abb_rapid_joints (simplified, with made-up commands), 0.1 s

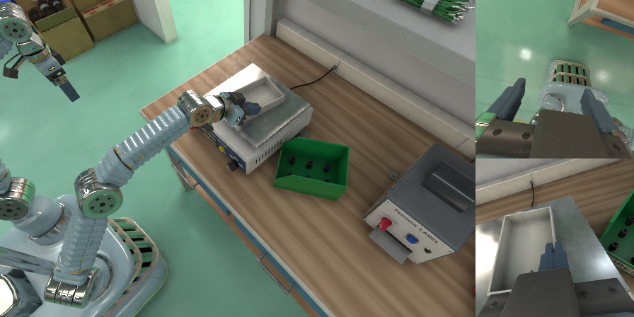R joints -30 44 -56 45 11 43 6, 778 -287 153, 81 -23 -54, -27 -96 0, 3. L joints -24 11 1 64 -20 113 18, 425 203 186, 0 0 -100, 0 -100 0, 94. Torso joints 243. Camera 343 -639 806, 36 36 -86, 67 -74 -3
T_ROB_R: MoveAbsJ [-30.4,44.0,-56.2,45.4,10.6,43.1,6.4], v10, fine, tool0;
T_ROB_R: g_MoveTo 3.3;
T_ROB_L: MoveAbsJ [-23.7,11.0,0.7,63.7,-19.9,112.6,17.9], v10, fine, tool0;
T_ROB_L: g_MoveTo 94.0;
Set_torso [243.4];

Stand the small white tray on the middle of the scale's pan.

T_ROB_R: MoveAbsJ [-30.7,43.9,-56.3,46.4,10.5,42.5,6.3], v40, fine, tool0;
T_ROB_R: g_MoveTo 26.3;
